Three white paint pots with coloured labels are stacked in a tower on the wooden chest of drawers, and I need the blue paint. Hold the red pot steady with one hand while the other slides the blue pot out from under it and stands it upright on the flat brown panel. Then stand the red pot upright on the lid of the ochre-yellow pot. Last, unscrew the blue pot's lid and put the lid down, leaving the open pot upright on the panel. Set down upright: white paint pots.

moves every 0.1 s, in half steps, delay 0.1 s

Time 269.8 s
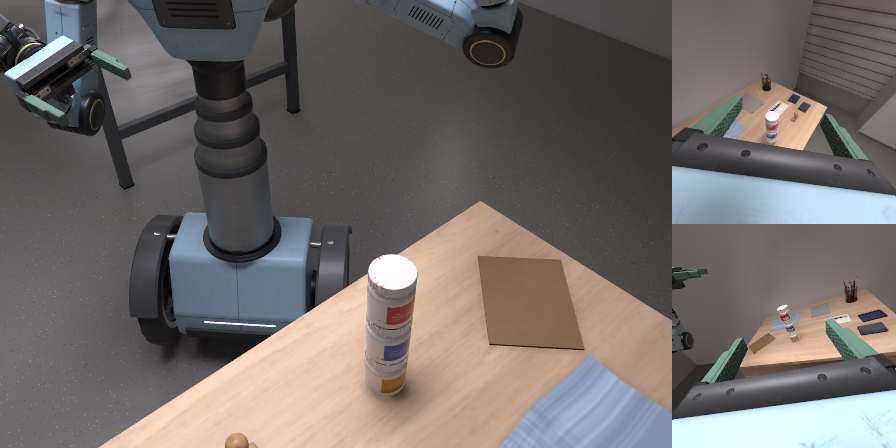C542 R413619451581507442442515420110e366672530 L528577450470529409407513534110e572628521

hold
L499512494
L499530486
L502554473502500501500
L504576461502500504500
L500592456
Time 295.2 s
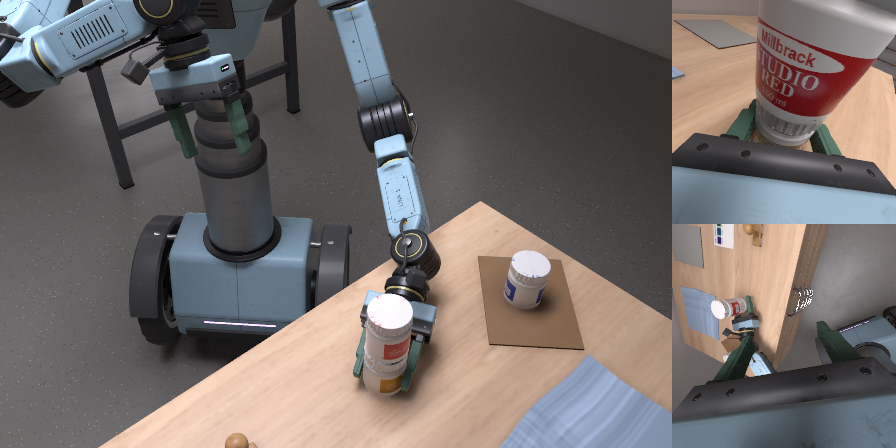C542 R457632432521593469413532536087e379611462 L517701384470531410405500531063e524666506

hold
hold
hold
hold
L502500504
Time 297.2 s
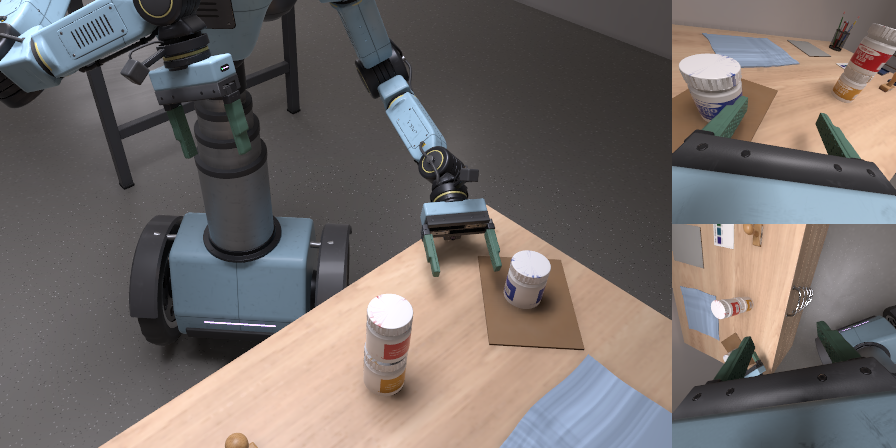C542 R457632432521593469413532536087e379611462 L559694437513526404401501486096e525666557

L568498549497476500500
R500500500 L555498538498480499500
L543500530498486499500
L527498520500490500500
L518500513500494500500
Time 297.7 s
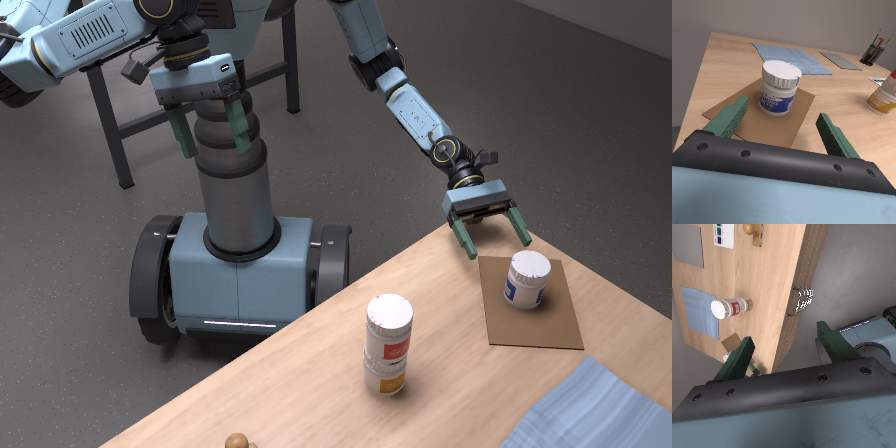C542 R457632432521593469413532536087e379611462 L575693448531525408405500468096e521665563

L509500505
hold
hold
hold
hold
L504506480500500500494
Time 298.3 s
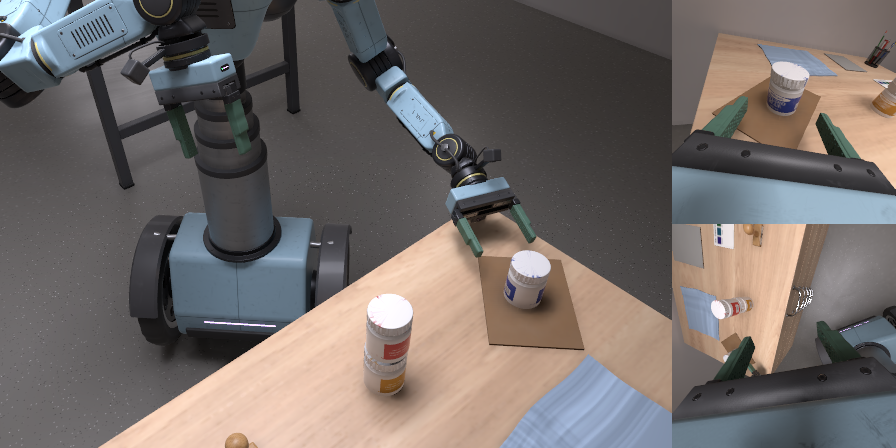C542 R457632432521593469413532536087e379611462 L576693449532524408406500467096e522664563

L510514459
L517518442
L521516434
L521512434
L520508441
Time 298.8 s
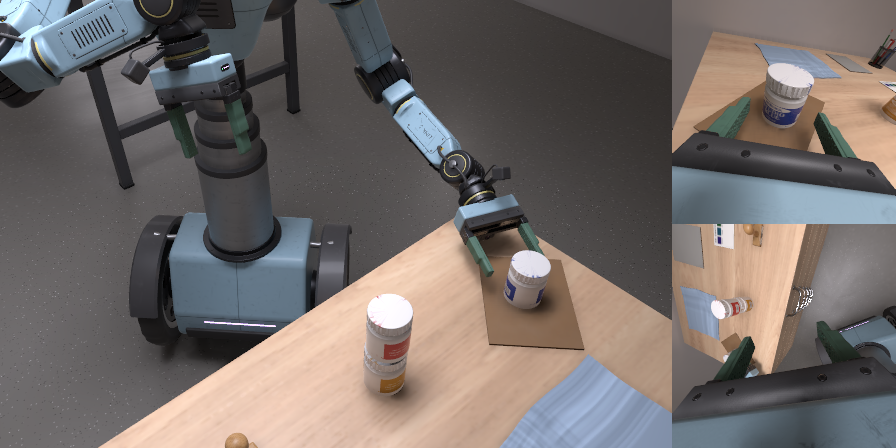C542 R457632432521593469413532536087e379611462 L579696437532524408406500467090e526667552

L516506456
L509504471
L504502485
hold
hold
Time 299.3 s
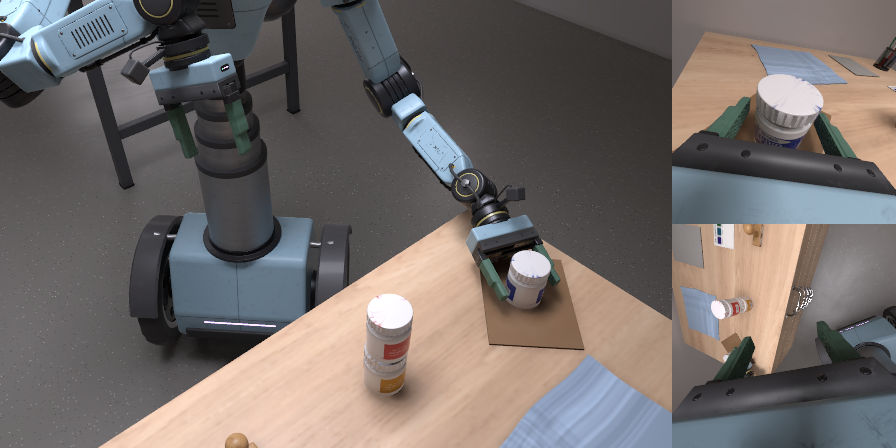C542 R457632432521593469413532536087e379611462 L583698427532524408406500467090e529668541

hold
L502500501500500500460
L500500500500500500460
L500500500500500500460
L500500500500500500460
L500500500500500500490
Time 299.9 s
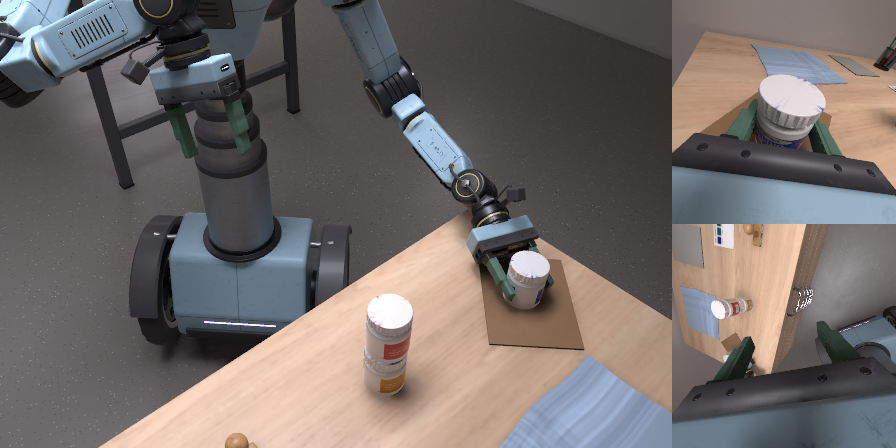C542 R457632432521593469413532536087e379611462 L583698427532524408406500467063e529668541

L500500500500500500490
R501504498503502500500 L498488499500500500490
R503510497504508501500e504494498 L497470497
R505518494506514502500e505486497 L484454497499502502500
R506524489510520503500e513486497 L466450497499506502500
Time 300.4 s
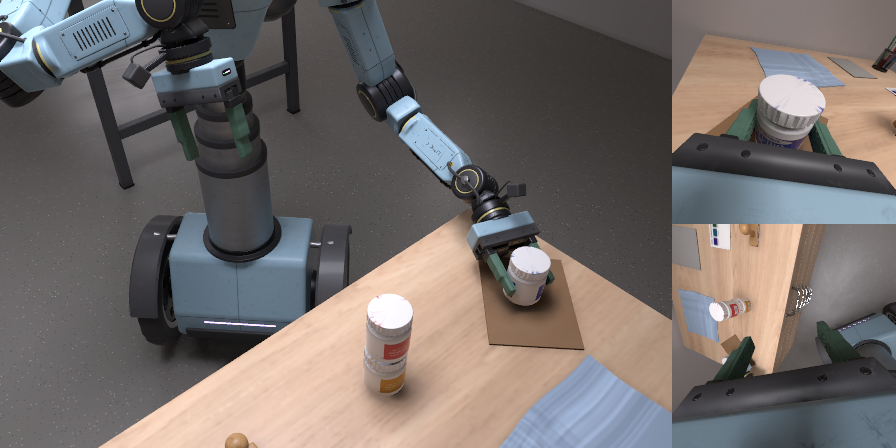C542 R458634431519594471415531542087e380610461 L581692426531524408405500468063e523670540

R507534488515524504500 L441458493500514500500
R510540485516528503500 L415474489498524499500
R511544483517532504500 L398486488498530499500
R513542485517534504500 L391488487500530500500
R513544485517534504500 L388490488500530500500
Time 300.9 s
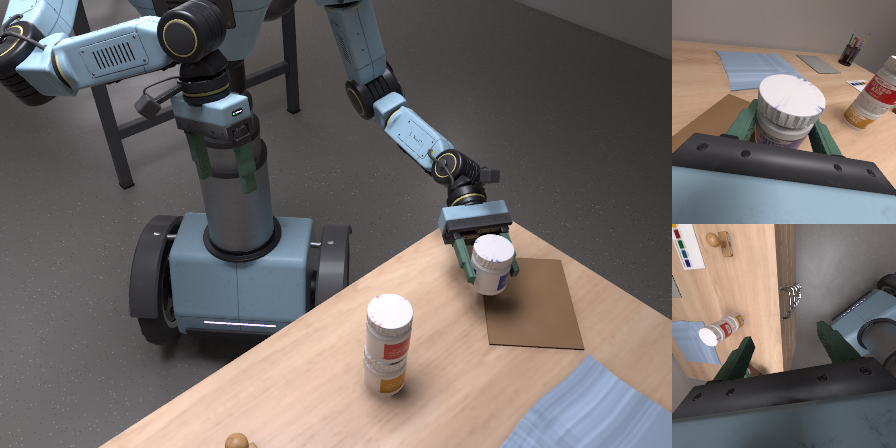C542 R461644427509598482429519567087e389611462 L559686424512525404401500488063e520671545

R511544483518532507500e540494505 L388490488499530502500
R513542485518532507500e540486505 L388490488499532502500
R513538485515532504500 L387488489500532500500
R510536488513528503500 L387488492500534500500
R508530491513522503500 L387488492500536500500
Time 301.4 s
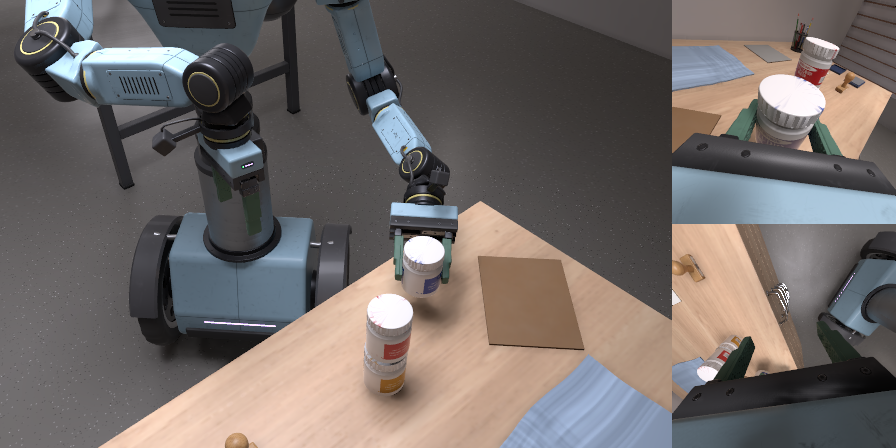C542 R464655423501600496451504587087e401610464 L528683421484525404401500516063e520670546

R506520492509530502500 L389490493499536502500
R504510495503548500500 L390488495497534500500
R501502498500548500500 L392486496498530499500
R500500500500528500500 L392484496500526500500
R500498500500520500500 L390486497502526501500
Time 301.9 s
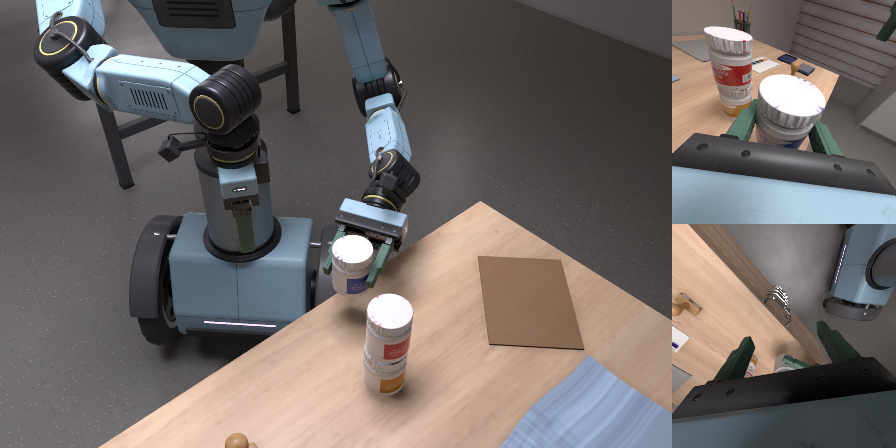C542 R465658422500600500481500598087e405610465 L502681419459524412409500542063e522670543

R499500502500532500500 L389484499500526500500e476510472
R500500500500534500500 L393484500500526500500e475510471
R500500500500520500500 L399484502499524502500
L411486501499522502500
L422490503500520500500
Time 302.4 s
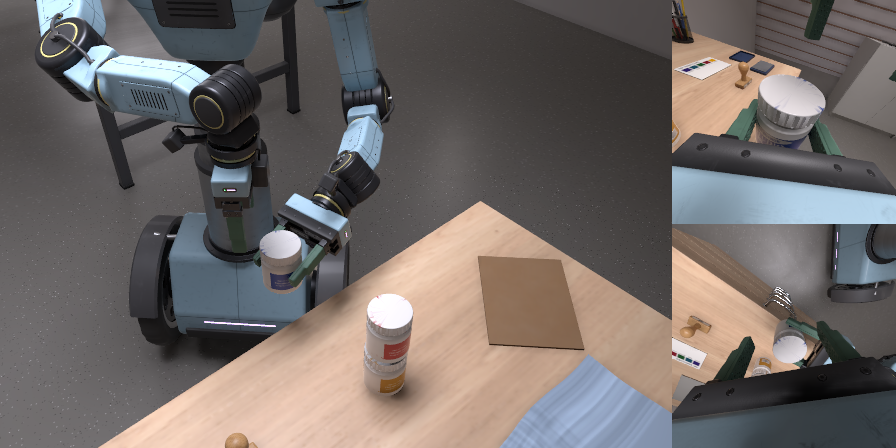C542 R465658422500600500502500600087e405611466 L474677419440524424421500562063e516672536

L441492503500516500500
L459492502500512500500
L476494501500508500500
hold
hold
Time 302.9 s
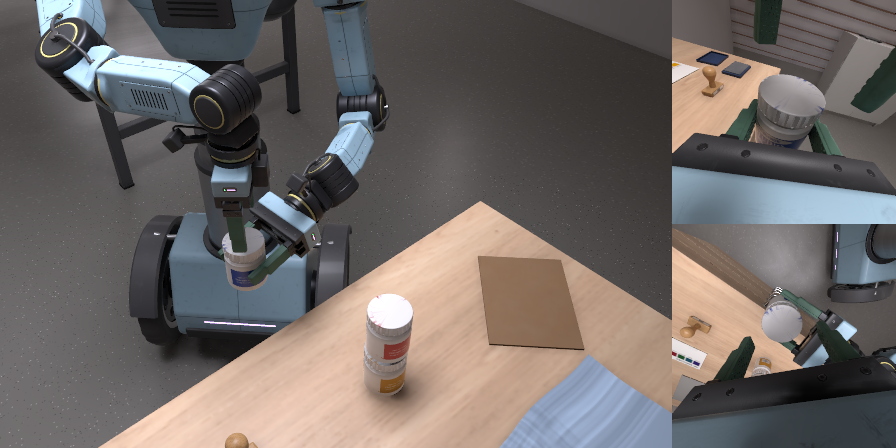C542 R465658422500600500501500600087e405611466 L461676419432524431429500570063e514673530

L502500501
hold
R498504499500504500490
R500514497500510500500
R498524496500516500500
R498532496500522500500
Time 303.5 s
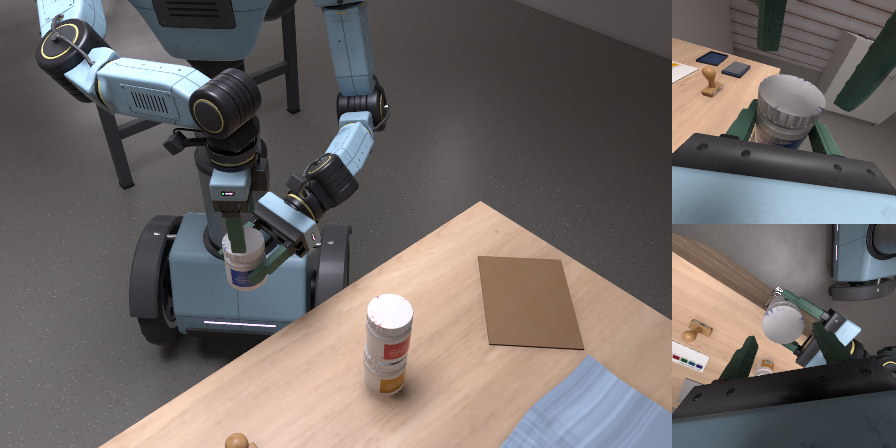C542 R464660422500600500506500600077e405612466 L461676419432524431429500570063e514673530

R498534496500524500500
R500532497500522500500
R500526497500518500500
R500520500498514499500
R500512500498508499500
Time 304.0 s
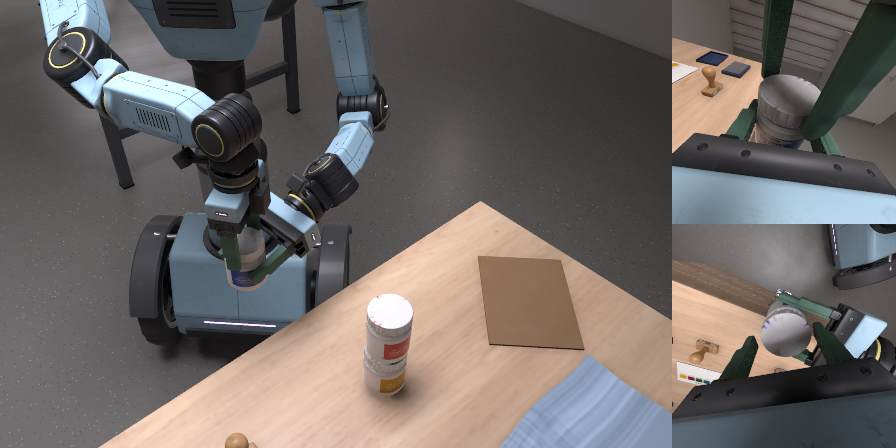C542 R464669421500600500526500596077e406616467 L461676419432524431429500570063e514673530

hold
hold
hold
R500500500500500500460
R500500500500500500460
R500500500500500500460
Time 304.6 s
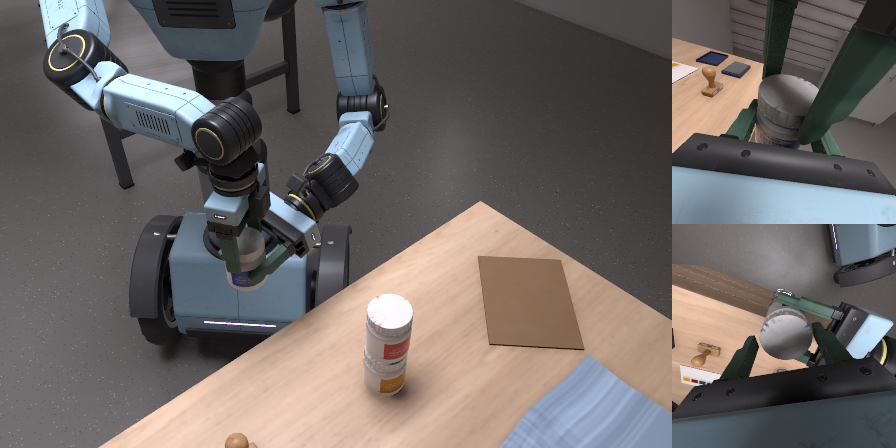C542 R464669421500600500528500596069e406616467 L461676419432524431429500570063e514673530

R497500497499502502460
R497500497499500502490
R500500497500500500490
R500500497500494500490
R498500496499480502500
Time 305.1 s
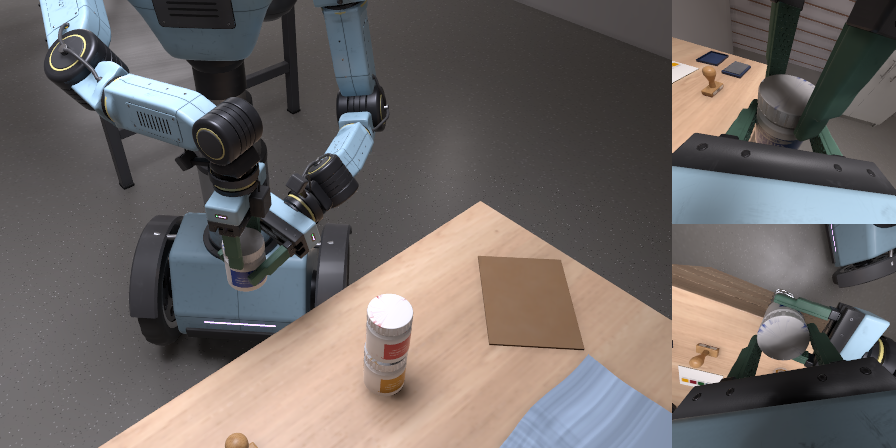C542 R464669421500600501527499596063e406616467 L462676419432524431428500570063e513673530

R498500499499460502500
R498498499499436502500
R497498497498412499500 L498500506500510500500
R497500497498394499500 L496500505500516500500
R498500496497386500500 L495500506500520500500
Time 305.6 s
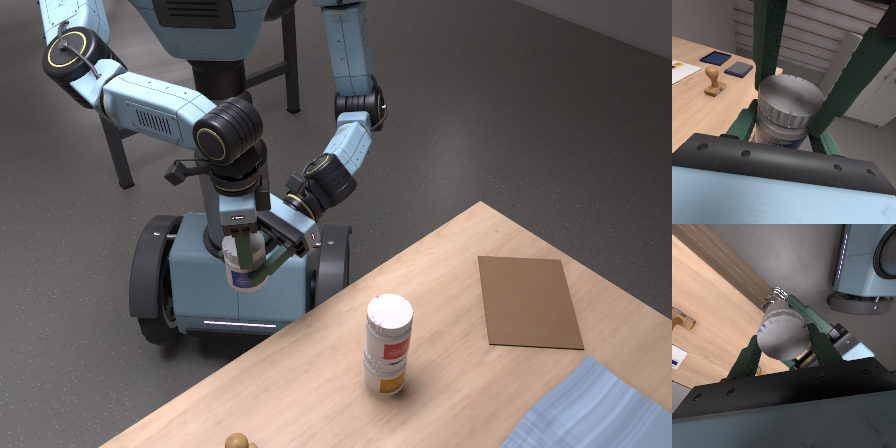C542 R464669422500600501468499595063e405615467 L461676419431525432430500571063e514673529

R499498494497388500500 L498500506499518502500
R498498496498388499500 L496498507499518502500
R499498494498388499500 L496498507500520500500
R499500494497388497500 L496498507499522502500
R499500494497388497500 L495500509499524502500
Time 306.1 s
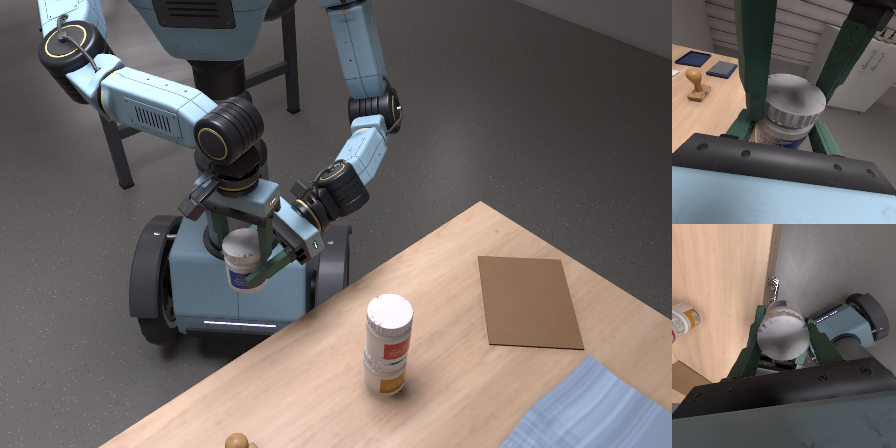C542 R464669422499600501402499521063e405612466 L461676419421525444442501581063e521671523

R499500494500388497500 L494498511500524503500
R502498494500390497500 L495498509500526503500
R502498494498390496500 L495498509499528502500
R501500496498388496500 L494498511499528502500
R503500497501388496500e497502500 L492498509499526502500
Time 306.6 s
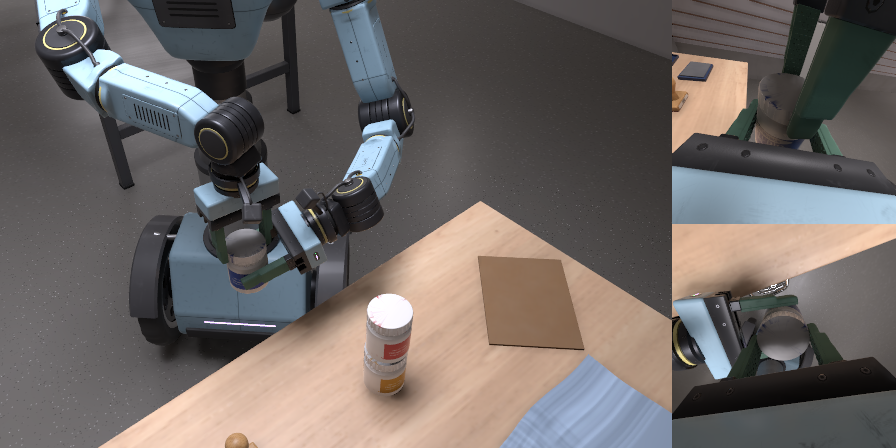C542 R464669422499600500430499428063e404610465 L461677420411525462461500592063e526668514

R504500495501388496500 L492498509499526502500
R504500498501388496500 L492498509497528503500
R504498498500388497500 L492498509497526503500
R506498499501388496500 L494498508497526500500
R506500499503388497500 L494498508497524500500
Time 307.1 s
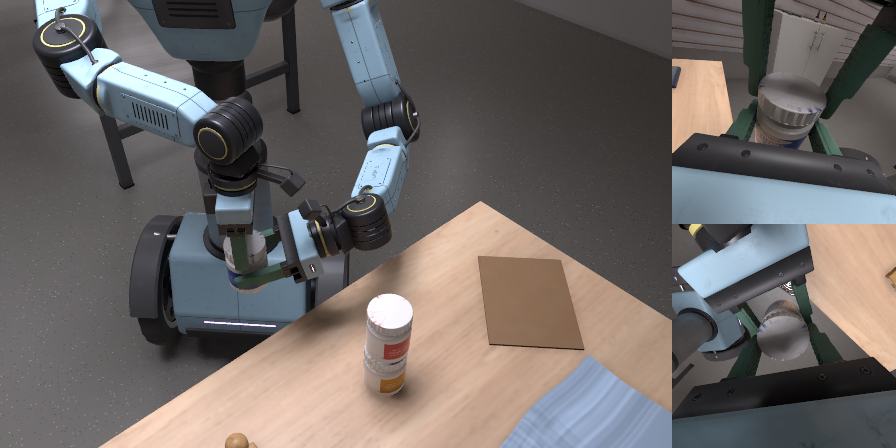C542 R463669421499600499524500403063e404609465 L461677421405525483482499598063e527665504

R504500501503388497500 L493498505497522500500
R503500503503388497500 L493498505497522500500
R504500501504388498500 L495498503497520500500
R505500504503388500500 L495498503497518500500
R505500504503396500500 L496498505497516500500
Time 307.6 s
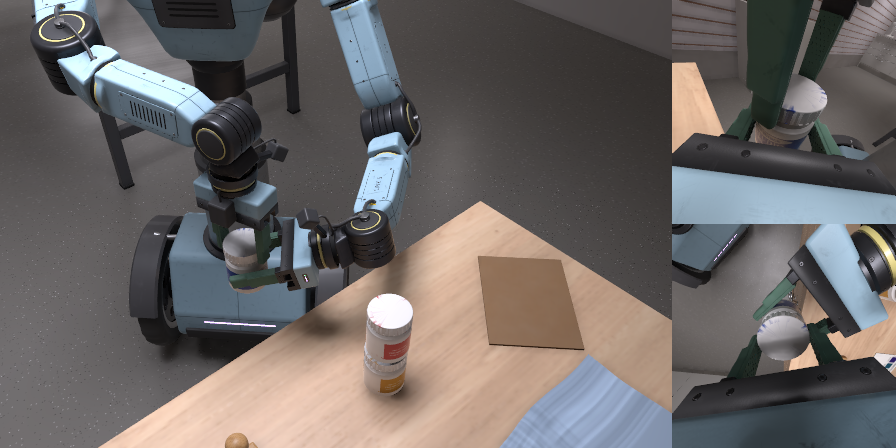C542 R464669421500600499595500470063e404607464 L461677422403524500500499600063e526662496

R502500504503412500500 L496498502498512499500
R503500503503440500500
R502500504503470500500 L497500500498504499500
R502500504
hold
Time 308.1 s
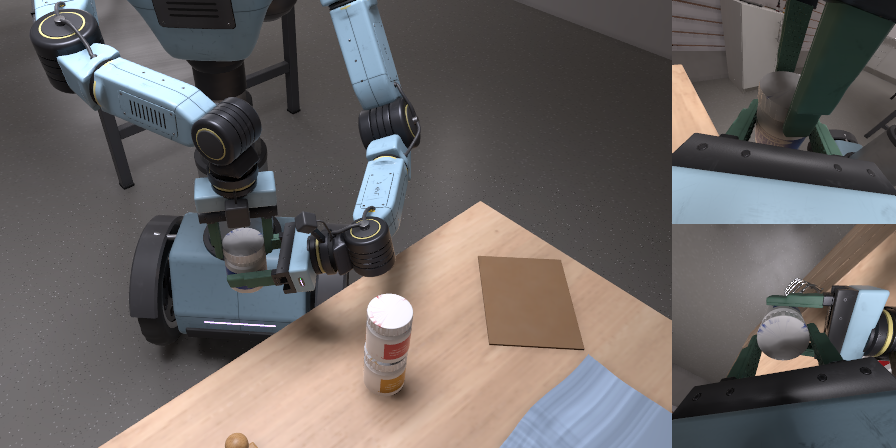C542 R464669421500600499599500515063e404607464 L460677423403524506506500600063e525660493

L498498499
R502500504502496501500 L500500500
R502500504502490501500 L500502500
R503500503502472501500
R502500501503446500500
R500498503503428500500
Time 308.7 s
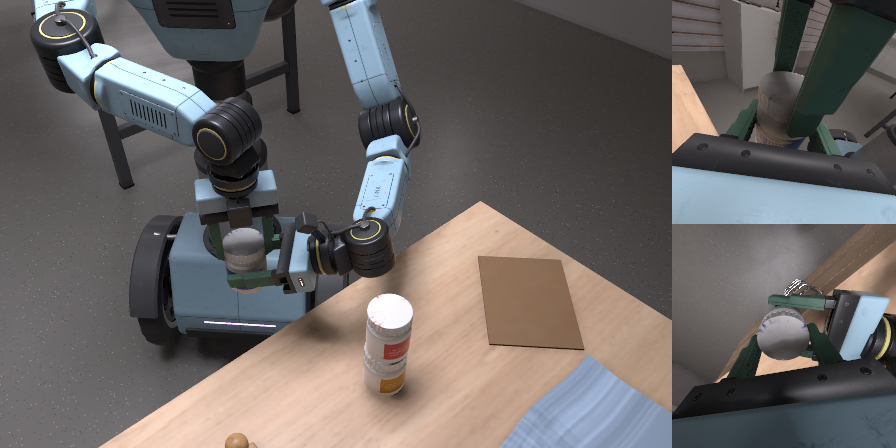C542 R464669421500600499596500529063e404607464 L461677423403524506506500600063e525660493

R500498503502424501500
R500498500500440500500 L500500500
R500500500500470500500
hold
hold
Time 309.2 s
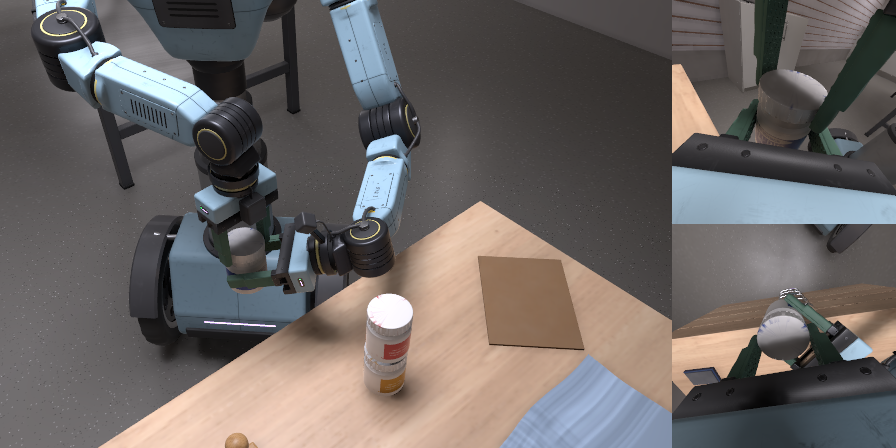C542 R464669421500600500571500571063e404606464 L460678423403524506506500600063e525660493

R500500500500500500515
hold
hold
hold
R500496500
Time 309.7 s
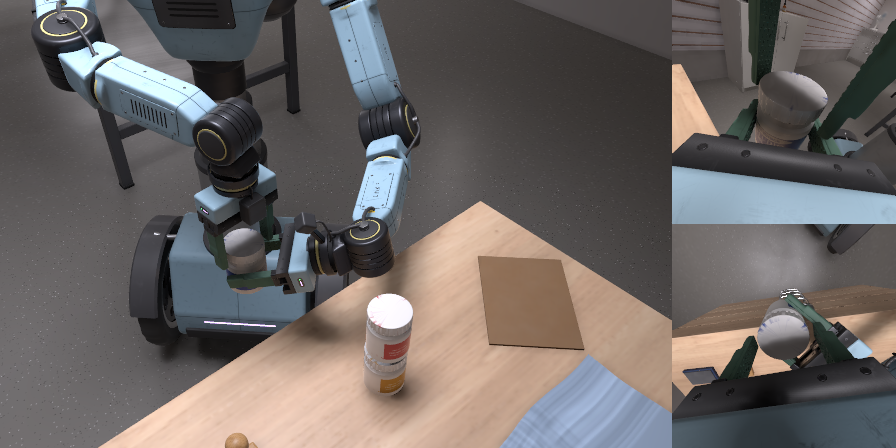C542 R464669421500600500571500571078e404606464 L460678423403524506506500600063e525660493

R500482500
R497462500
R492440501
R486430498498500499500 L503500500500498500500
R475442495489500494500e441480487 L517502498500492500500
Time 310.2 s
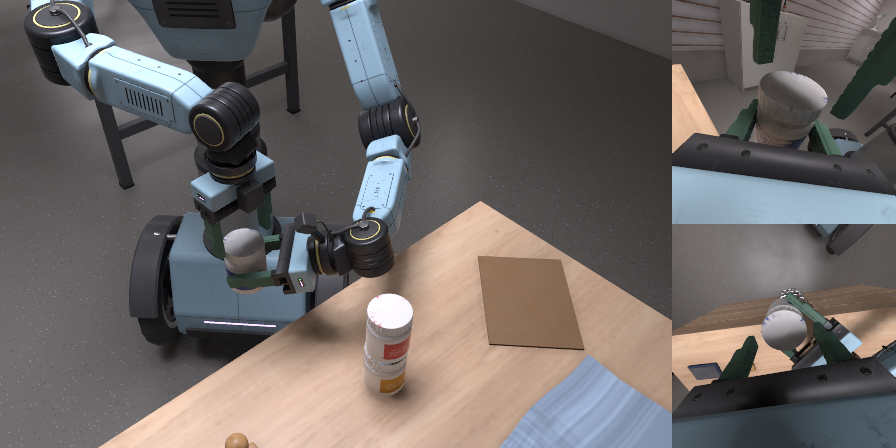C542 R463660421500600500571500571078e401600463 L460678423403524506506500600063e525660493

R467460493480500486500 L535504498500484500500e514510533
R455472491474500481500 L556508495500474500500
R448476493473500480500 L573512493500466500500
R445480494471500479500 L585514495502462501500
R444478492471500479500 L590512495502460501500
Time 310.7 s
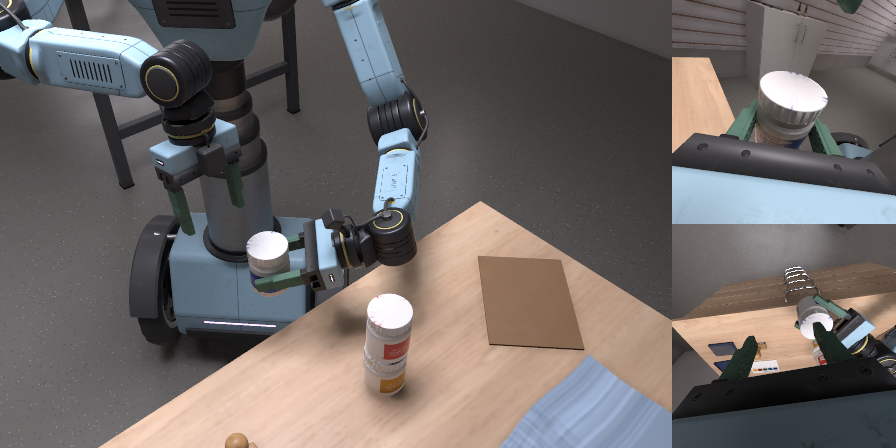C542 R452650419514597479571505570078e373599460 L474680422404525485485500599063e532663506

R441478493471500479500 L595512496500460500500
R443478494473500480500 L599514497500462500500
R445478494474500481500 L602514499500462500500e517504561
R448478493474500481500 L605514499500460500500e510504557
R455480494477500484500 L594512500500460500500
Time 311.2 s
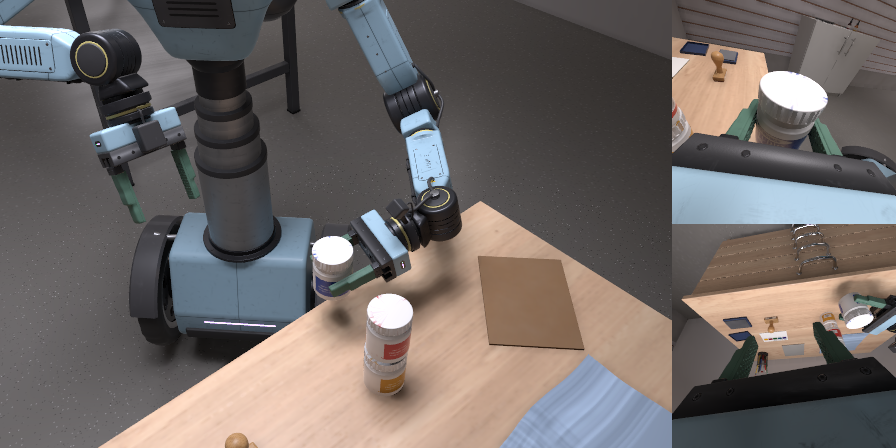C542 R437644417532584455572509568078e347601467 L501683421416524452450500587063e539664523

R461482496480500486500 L579508498500460500500
R470488496485500490500 L572508498500460500500
R477492496489500491500 L572508500500462500500
R486494498494500495500 L575508500500462500500
R493496499495500496500 L577508501500460500500
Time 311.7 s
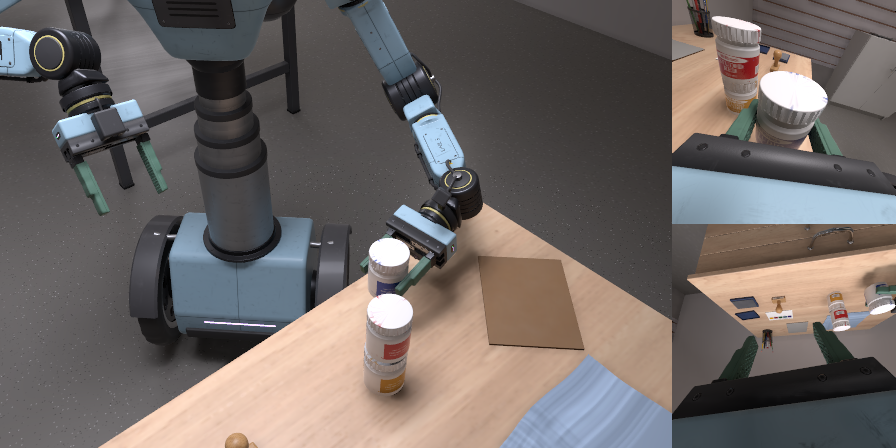C542 R428640416540572443573511567078e337604474 L522685421438524425423500563063e538665536

R496498499 L581506502500460500500
L583506504500460500500e483506527
L587508505500462500500e484506523
L587508508500462500500e486504520
L590508507500460500500
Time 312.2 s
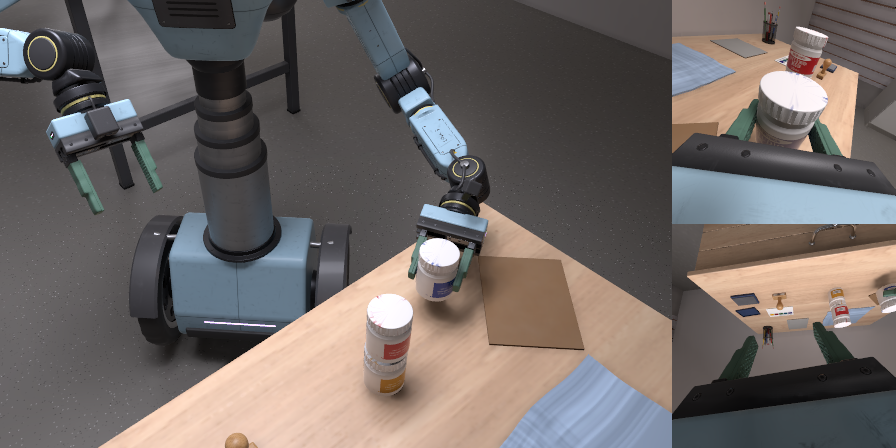C542 R428640416541571442574512567078e336604474 L542687422466524409406500535063e535666542

L590508507500460500500
L590508510501460498500
L592506511501460498500
L589506512500462500500
L585508511500464500500e492504491
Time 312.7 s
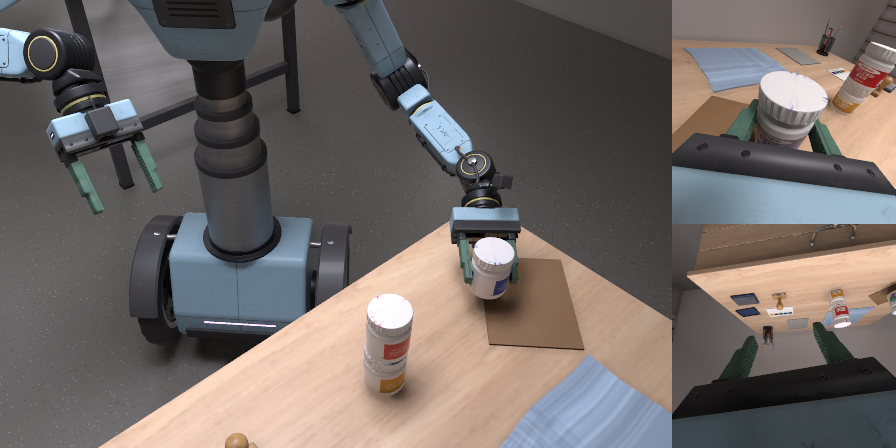C542 R428640416541571442574512567078e336604474 L569689425504524403400500495063e533666545

L569512508500470500500
L547516506500478500500
L526528503500488500500
L509536502
L502532501
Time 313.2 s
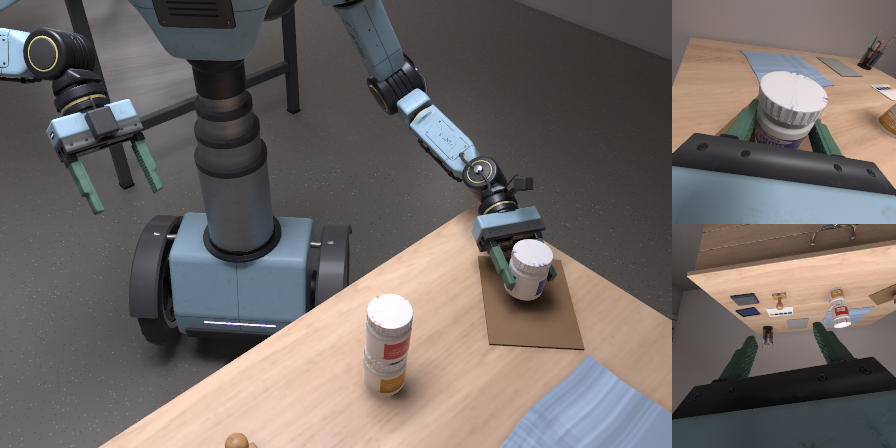C542 R428640416541571442574512567078e336604474 L583693427524524406403500476063e532667542

L498522499
L498510499
hold
hold
L500500500500500500500
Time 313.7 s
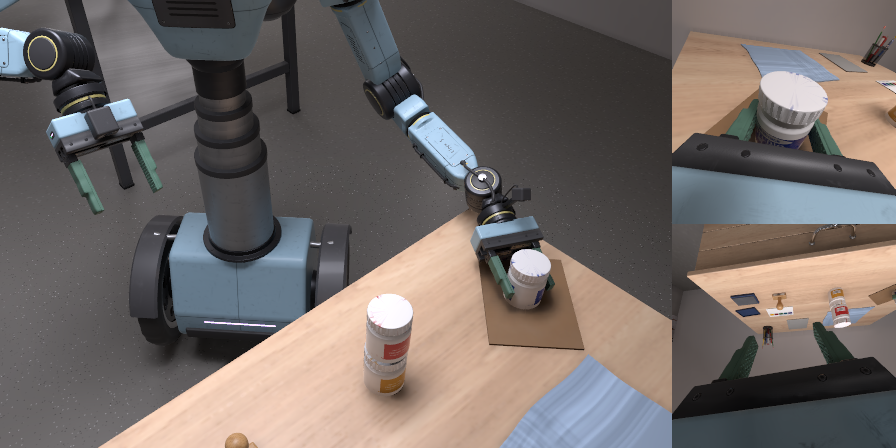C542 R428640416541571442574512567078e336604474 L583698427524524406403500475063e530668540

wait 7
L500500500500500500521
hold
hold
hold
hold
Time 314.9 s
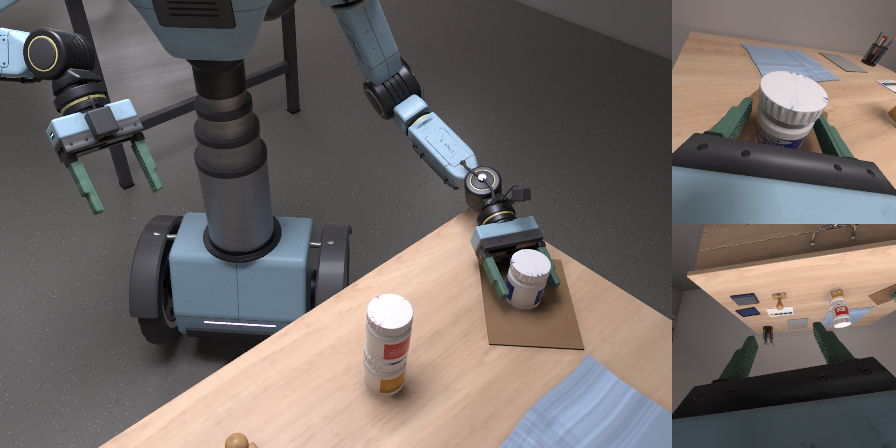C542 R428640416541571442574512567078e336604474 L583698427524524406403501475084e530668540

L502498501506500502500
L500494503510500503500
L499482502515500504500
L496472502522500505500
L501470506526500506500
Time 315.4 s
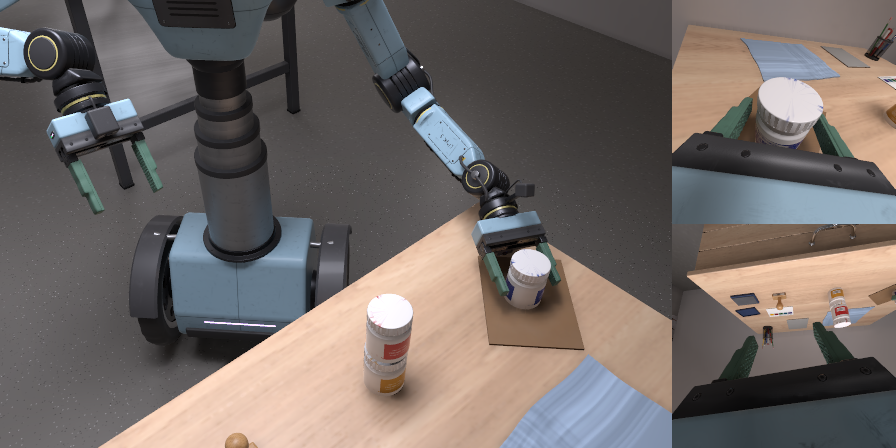C542 R428640416541571442574512567078e336604474 L582694427523534409403500476084e533666542

L504472508528498507500
L503474505523498506500
L500478503519500505500
L502484501513500503500
L502488501509500502500
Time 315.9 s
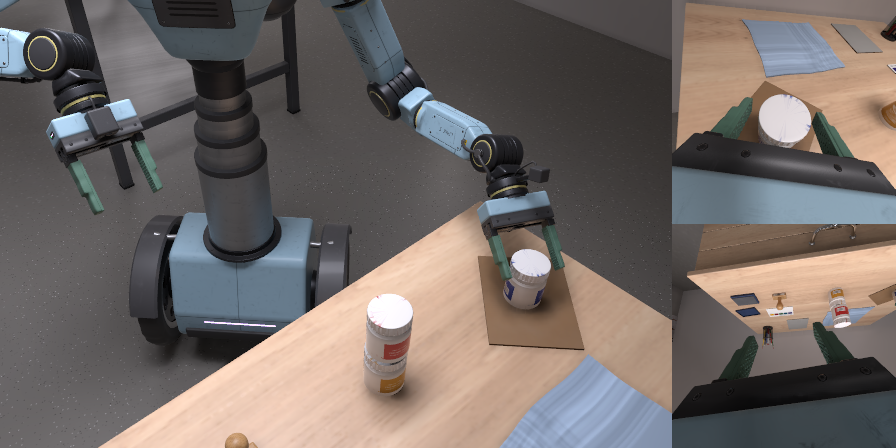C542 R428640416541571442574512567078e336604474 L583688428521552417403500475084e532667538

hold
L500498500503500500500
L500500500
hold
L500500500500500500476
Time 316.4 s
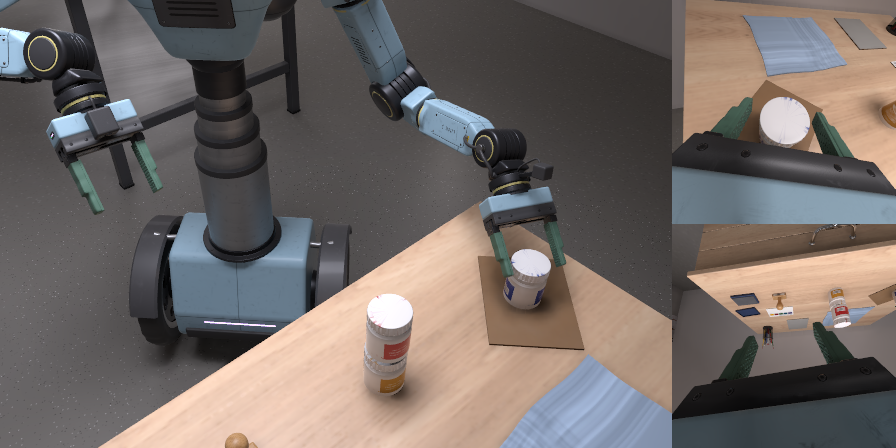C542 R428640416541571442574512567078e336604474 L583687428521555419403500475084e533667537

hold
hold
hold
hold
L500492500500500500496
L500478500
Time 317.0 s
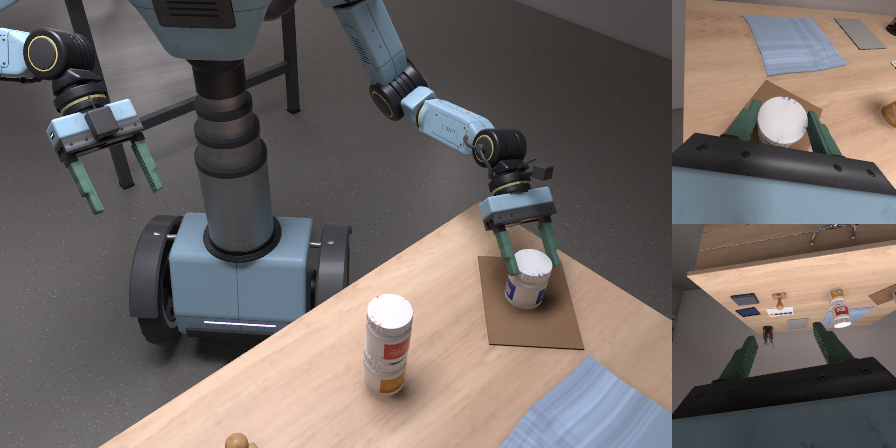C542 R428640416541571442574512567078e336604474 L583687428521555419403500475063e533667537

L500472500
L500474500
L500482500
L500490500
hold
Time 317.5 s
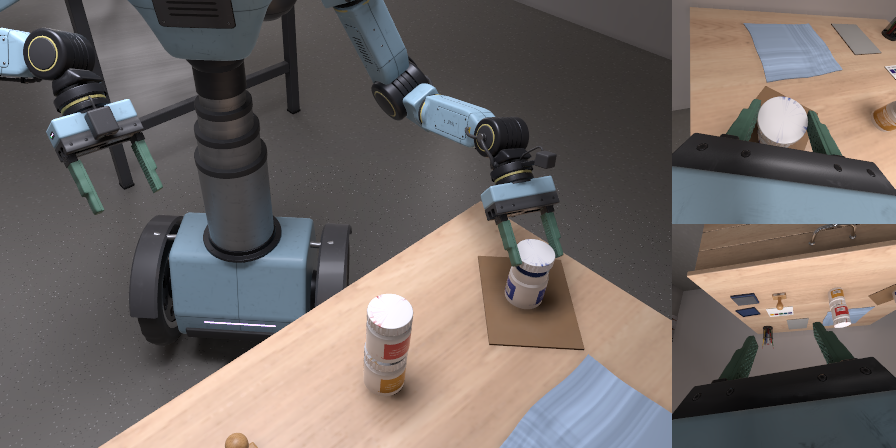C542 R428640416541571442574512567078e336604474 L583681428521555419403500475063e534666537

hold
L497500500
L482500503
L464500506
L441498511
L425500515
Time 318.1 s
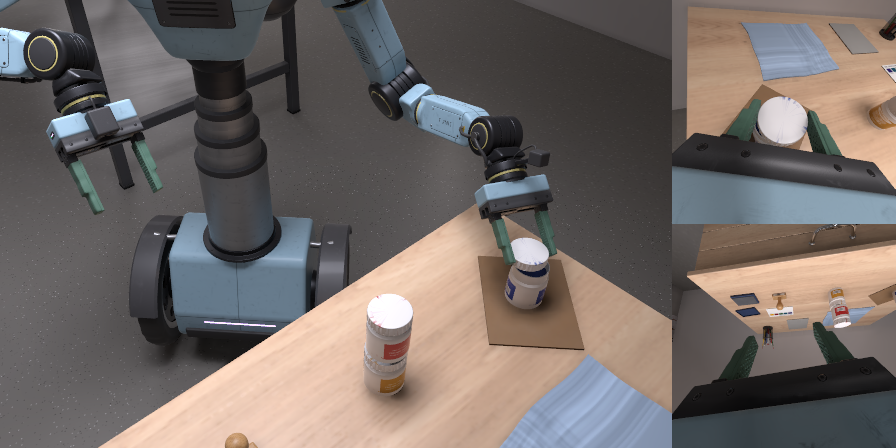C542 R428640416541571442574512567078e336604474 L577681429521555419403500475063e529668539

L412512518
L411530517
L423554514
L441570511
L460570508
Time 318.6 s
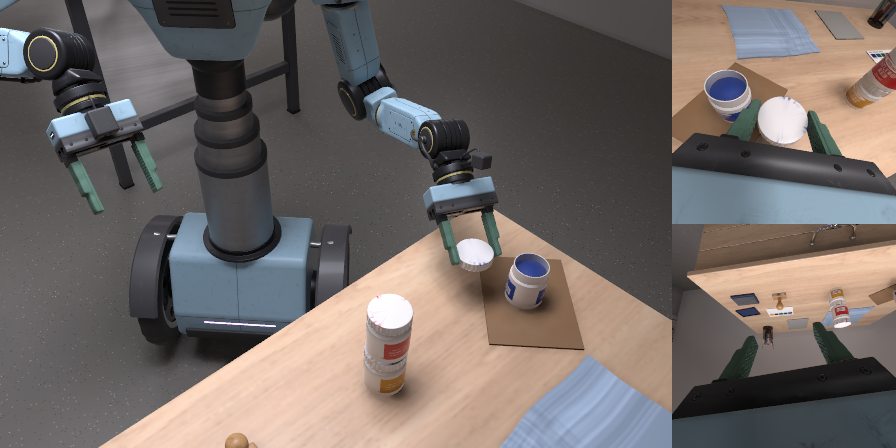C542 R428640416541571442574512567078e336604474 L556689434521555419403500475063e511672546

L472564505
L485554503
L493542502
L499530502
L500522500
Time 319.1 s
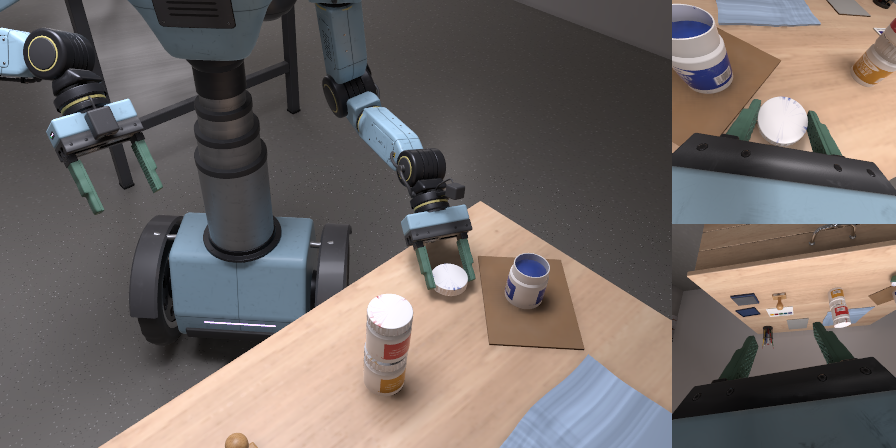C542 R428640416541571442574512567078e336604474 L551704434521555419403500475063e507672547

L500512500
hold
hold
L500504500502500501521
hold
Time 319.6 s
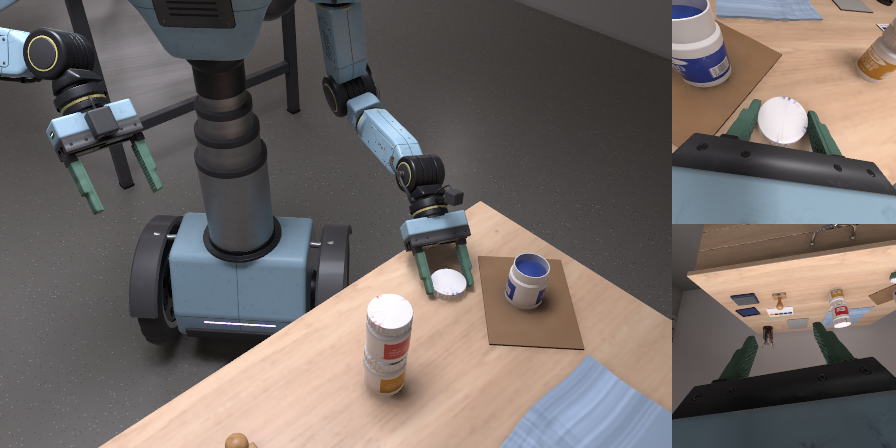C542 R428640416541571442574512567078e336604474 L551705434521554419403500475063e508672547

hold
L504504501500500500500
L502494504
L501474511
L496450520
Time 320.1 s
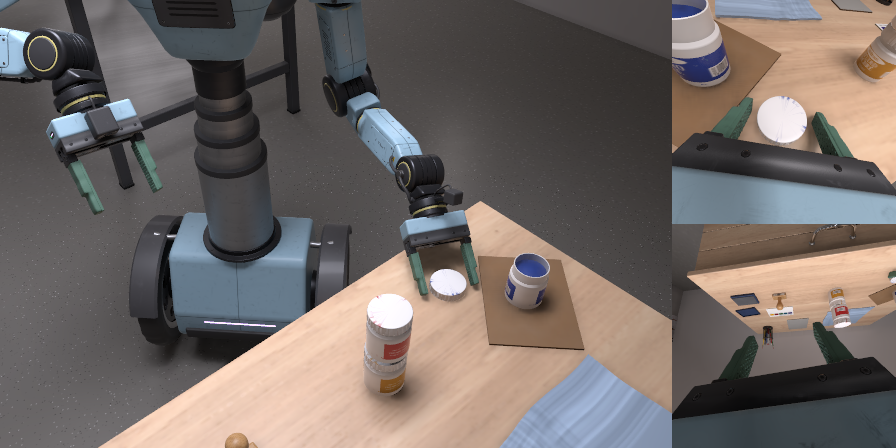C542 R428640416541571442574512567078e336604474 L551704435521554419403500475084e507672548

L492434535
L490428546
L489430551
L489440548
L491452542
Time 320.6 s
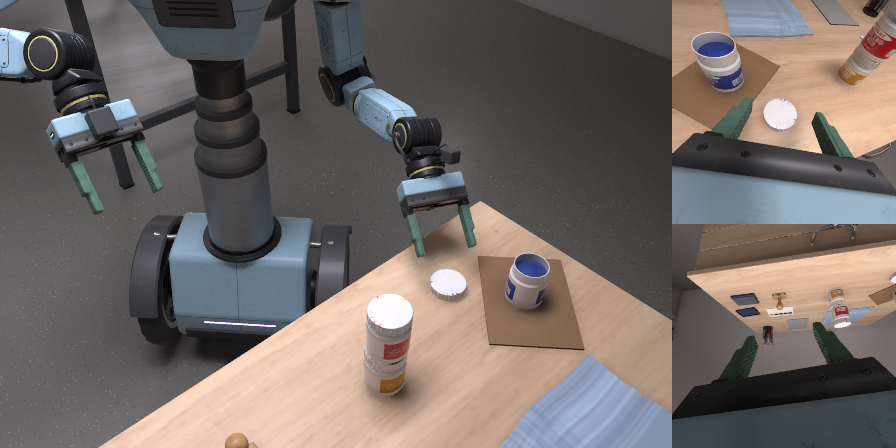C542 R428640416541571442574512567078e336604474 L548687446521554419403500475084e505669559

L493464530
L495474522
L497486513
hold
hold
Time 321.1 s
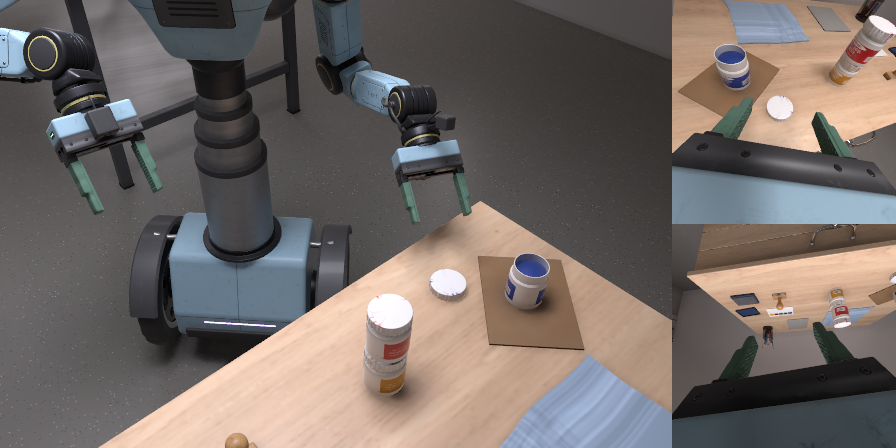C542 R428640416541571442574512567078e336604474 L546679453521554419403500475084e504667564

L500500500
hold
hold
hold
hold
